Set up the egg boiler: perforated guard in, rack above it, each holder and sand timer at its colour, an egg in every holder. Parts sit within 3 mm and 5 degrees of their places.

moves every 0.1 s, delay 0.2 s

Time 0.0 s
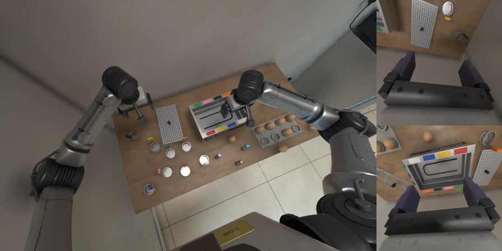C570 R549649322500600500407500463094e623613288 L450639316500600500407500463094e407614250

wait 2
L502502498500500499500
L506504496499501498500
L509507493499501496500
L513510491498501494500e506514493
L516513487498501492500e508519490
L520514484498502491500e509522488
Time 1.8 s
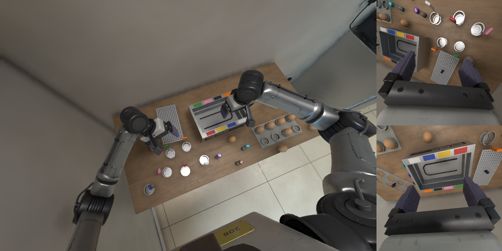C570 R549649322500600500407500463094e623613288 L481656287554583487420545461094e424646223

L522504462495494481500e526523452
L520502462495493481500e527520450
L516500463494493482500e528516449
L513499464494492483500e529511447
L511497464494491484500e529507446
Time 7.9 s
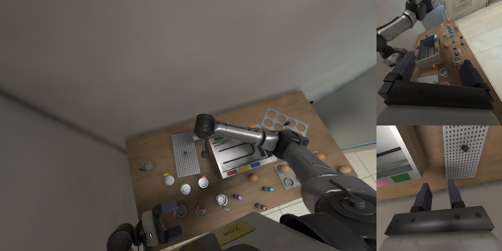C570 R511689297500600500403500478036e591644278 L491650220594518528514554417094e472640129

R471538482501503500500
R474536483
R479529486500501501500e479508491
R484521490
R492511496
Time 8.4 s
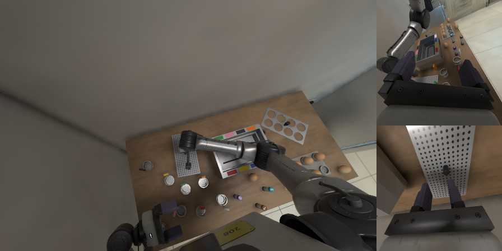C571 R501707285500600500402500480036e580650269 L496648216594518530516554418094e480638125

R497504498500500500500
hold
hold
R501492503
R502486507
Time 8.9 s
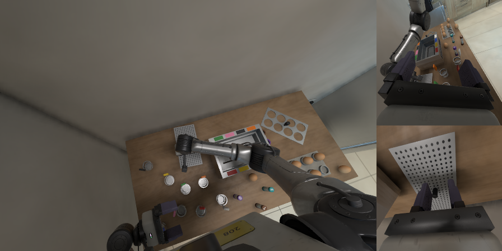C570 R495711287500600500402500482036e574652270 L491650220594518528514554417094e472640129

R504491517
R506501524500499500500
R506508526
R506509523500499500500
R504506514
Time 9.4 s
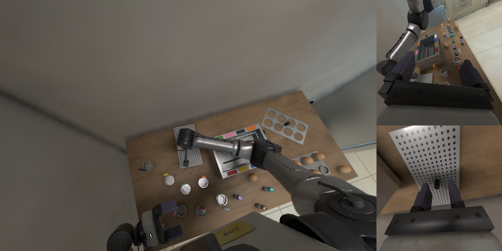C570 R497709296500600500402500481036e575650274 L491650220594518528514554417094e472640129

hold
R500501500
hold
R500501500
R500507500
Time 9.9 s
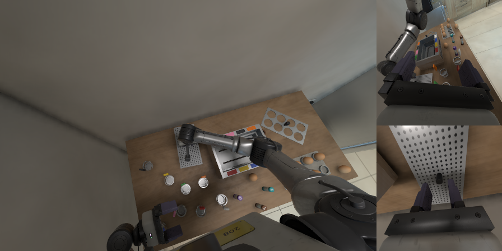C570 R498711299500600500402500481036e574649275 L491650220594518528514554417094e472640129

R500514499
R500520499
R499521500
R500518500
R500514500
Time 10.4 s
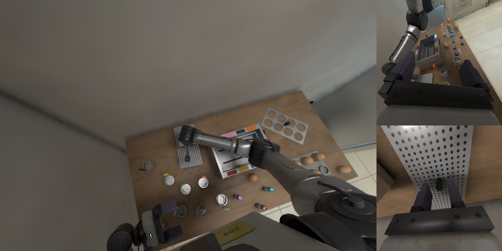C570 R498719299500600500402500481036e572650273 L491650220594518528514554417094e472640129

hold
hold
R500500500
R500500500500500500464
hold
hold
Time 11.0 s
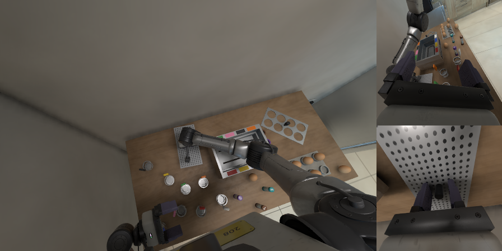C570 R498722299500600500402500481036e571651273 L491650220594518528514554417094e472640129

R500500500
hold
hold
hold
hold
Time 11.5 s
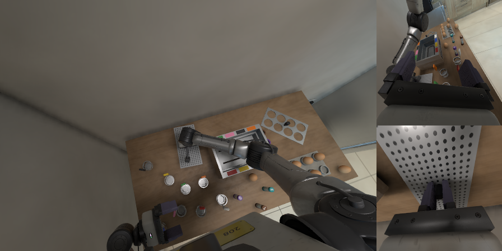C570 R498722299500600500402500481016e571651273 L491650220594518528514554417094e472640129

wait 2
R500491500
R500480500e508496507
R501467501
R503457501
R507451500500501500500
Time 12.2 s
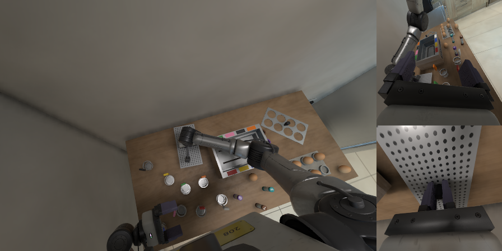C571 R501716295500600500402500479016e578648273 L496649216594518530516554418094e480638125

R512450498500502500500
R520452497500505500500
R527457496500509500500
R536468494500517500500e534493494
R543479493500526500500e539495487
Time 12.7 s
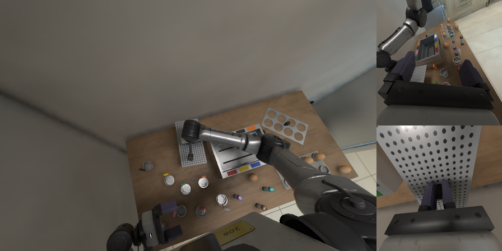C571 R508691295500600500401500483016e589644276 L496648216594518530516554418094e480638125

R549488492499533500500e542496478
R551492492499537500500e543496472
R552493492500538499500e543493469
R553494492500539499500e543490468
R553495492500539500500e543486467
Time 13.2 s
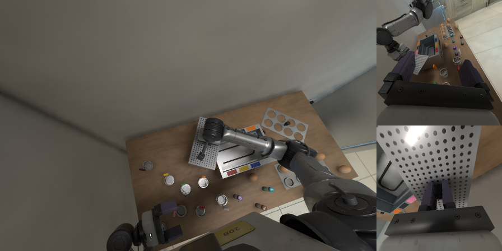C570 R528684294499600500408500538016e607643265 L491650220594518528514554417094e472640129

R553496492500538500500
R553498492500537499500
R551501492500534499500
R546507493500524500500
R537511494500514500500
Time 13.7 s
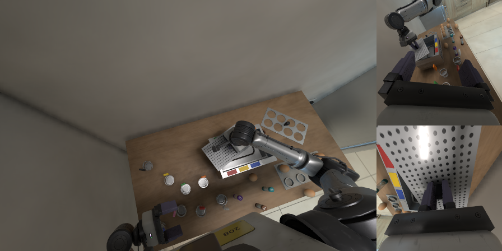C570 R555682290500600500453500588016e628635248 L491650220594518528514554417094e472640129

R524515497
R512515499501502499500
R504510499
R501503499500500500500
hold
